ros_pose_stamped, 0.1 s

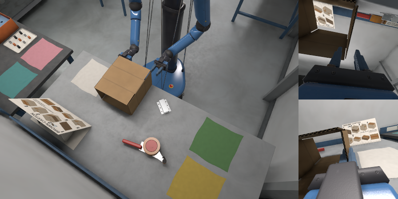R 482 -123 117, 99 2 17, 2 -100 0, 7. L 393 139 117, 98 2 17, -2 100 0, 39. Base. Camera 1016 551 1239, -34 -27 -90, -53 85 -5
right_pose: {position: {x: 0.4824, y: -0.1228, z: 0.1171}, orientation: {x: -0.644, y: -0.005, z: -0.765, w: 0.006}}
right_gripper: {position: 0.0070}
left_pose: {position: {x: 0.3931, y: 0.1390, z: 0.1169}, orientation: {x: -0.008, y: 0.643, z: 0.007, w: 0.766}}
left_gripper: {position: 0.0395}
base: {forward: 0.0000, left: 0.0000, turn_left: 0.000}

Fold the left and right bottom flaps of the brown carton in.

right_pose: {position: {x: 0.4825, y: -0.1230, z: 0.1172}, orientation: {x: -0.643, y: -0.005, z: -0.766, w: 0.006}}
right_gripper: {position: 0.0000}
left_pose: {position: {x: 0.4119, y: 0.1386, z: 0.1166}, orientation: {x: -0.008, y: 0.643, z: 0.007, w: 0.766}}
left_gripper: {position: 0.0345}
base: {forward: 0.0001, left: 0.0000, turn_left: 0.000}
